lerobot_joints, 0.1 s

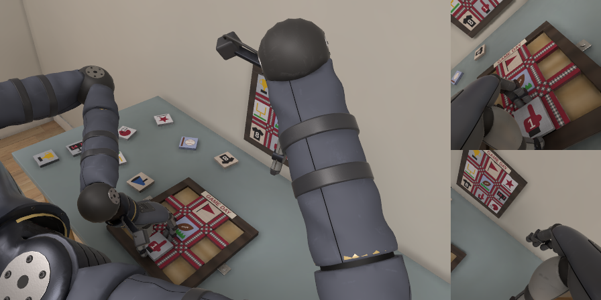R joints 119 72 -75 117 -89 98 -135, 437 -312 377, 0 0 -100, 100 0 0, 96, tips 15 -12 123, 21 106 124, 4 106 125, -13 107 122, -28 104 102. L joints 85 -2 -109 124 44 -98 126, 329 -79 31, 0 -2 -100, -100 8 0, 53, tips 16 -11 125, 24 -79 126, 6 -79 125, -10 -41 60, -22 -40 55. Torso joints 634. Camera 9 -491 721, 63 47 -62, 64 -77 7
{"right_j1.pos": 119.2, "right_j2.pos": 71.5, "right_j3.pos": -74.9, "right_j4.pos": 117.2, "right_j5.pos": -88.7, "right_j6.pos": 98.0, "right_j7.pos": -134.6, "right_grip.pos": 100, "right_thumb_x.pos": 15.0, "right_thumb_y.pos": -12.1, "right_thumb_z.pos": 123.1, "right_index_x.pos": 21.1, "right_index_y.pos": 105.7, "right_index_z.pos": 124.2, "right_middle_x.pos": 4.0, "right_middle_y.pos": 106.3, "right_middle_z.pos": 125.3, "right_ring_x.pos": -12.5, "right_ring_y.pos": 106.7, "right_ring_z.pos": 121.6, "right_little_x.pos": -28.1, "right_little_y.pos": 104.4, "right_little_z.pos": 102.2, "left_j1.pos": 85.4, "left_j2.pos": -1.7, "left_j3.pos": -109.4, "left_j4.pos": 124.1, "left_j5.pos": 44.3, "left_j6.pos": -97.5, "left_j7.pos": 125.7, "left_grip.pos": 55, "left_thumb_x.pos": 15.9, "left_thumb_y.pos": -10.9, "left_thumb_z.pos": 124.8, "left_index_x.pos": 24.0, "left_index_y.pos": -79.0, "left_index_z.pos": 125.7, "left_middle_x.pos": 6.2, "left_middle_y.pos": -79.0, "left_middle_z.pos": 125.4, "left_ring_x.pos": -10.2, "left_ring_y.pos": -40.9, "left_ring_z.pos": 60.4, "left_little_x.pos": -21.7, "left_little_y.pos": -40.5, "left_little_z.pos": 54.7, "t1.pos": 634.2}

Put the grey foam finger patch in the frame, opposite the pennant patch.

{"right_j1.pos": 119.1, "right_j2.pos": 71.6, "right_j3.pos": -74.9, "right_j4.pos": 117.3, "right_j5.pos": -88.8, "right_j6.pos": 97.9, "right_j7.pos": -134.5, "right_grip.pos": 100, "right_thumb_x.pos": 14.9, "right_thumb_y.pos": -12.0, "right_thumb_z.pos": 123.1, "right_index_x.pos": 21.1, "right_index_y.pos": 105.6, "right_index_z.pos": 124.3, "right_middle_x.pos": 3.9, "right_middle_y.pos": 106.3, "right_middle_z.pos": 125.3, "right_ring_x.pos": -12.6, "right_ring_y.pos": 106.7, "right_ring_z.pos": 121.6, "right_little_x.pos": -28.2, "right_little_y.pos": 104.3, "right_little_z.pos": 102.2, "left_j1.pos": 84.0, "left_j2.pos": -1.6, "left_j3.pos": -108.8, "left_j4.pos": 123.8, "left_j5.pos": 43.4, "left_j6.pos": -98.9, "left_j7.pos": 124.5, "left_grip.pos": 57, "left_thumb_x.pos": 14.8, "left_thumb_y.pos": -9.3, "left_thumb_z.pos": 124.8, "left_index_x.pos": 24.0, "left_index_y.pos": -80.5, "left_index_z.pos": 125.7, "left_middle_x.pos": 6.2, "left_middle_y.pos": -80.4, "left_middle_z.pos": 125.4, "left_ring_x.pos": -10.2, "left_ring_y.pos": -40.9, "left_ring_z.pos": 61.5, "left_little_x.pos": -21.2, "left_little_y.pos": -40.0, "left_little_z.pos": 55.0, "t1.pos": 635.2}
